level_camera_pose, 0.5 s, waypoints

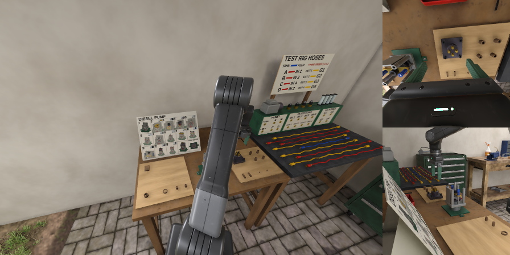R 292 545 643, -1 100 0, 97 1 25, 100. Base. Camera 700, 0 55 84, 100 0 0
R573636411499600500597501525100 B500500500

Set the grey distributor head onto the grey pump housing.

R578649413500600500597500525100
